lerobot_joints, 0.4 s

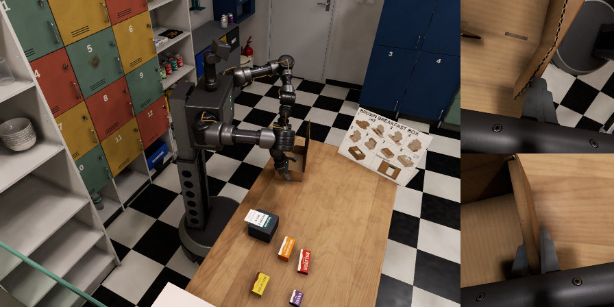R joints 95 8 -124 114 -64 -31 15, 491 -103 26, 40 -1 -92, 0 -100 1, 9. L joints 99 32 -123 120 -51 -1 -96, 413 186 49, -9 -19 -98, -100 0 9, 0. Torso joints 760. Base. Camera 474 -1444 1305, -18 75 -64, 98 20 -3
{"right_j1.pos": 94.9, "right_j2.pos": 7.7, "right_j3.pos": -123.9, "right_j4.pos": 114.3, "right_j5.pos": -63.8, "right_j6.pos": -31.4, "right_j7.pos": 14.6, "right_grip.pos": 8, "left_j1.pos": 99.2, "left_j2.pos": 32.1, "left_j3.pos": -123.2, "left_j4.pos": 120.5, "left_j5.pos": -51.3, "left_j6.pos": -0.5, "left_j7.pos": -95.8, "left_grip.pos": 0, "t1.pos": 760.2, "forward.pos": 0.0, "left.pos": 0.0, "turn_left.pos": 0.0}

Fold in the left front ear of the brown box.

{"right_j1.pos": 94.6, "right_j2.pos": 7.9, "right_j3.pos": -123.9, "right_j4.pos": 113.8, "right_j5.pos": -63.4, "right_j6.pos": -30.8, "right_j7.pos": 13.5, "right_grip.pos": 4, "left_j1.pos": 99.3, "left_j2.pos": 24.4, "left_j3.pos": -121.4, "left_j4.pos": 113.4, "left_j5.pos": -51.4, "left_j6.pos": -1.7, "left_j7.pos": -94.0, "left_grip.pos": 0, "t1.pos": 761.5, "forward.pos": 0.0, "left.pos": 0.0, "turn_left.pos": 0.0}
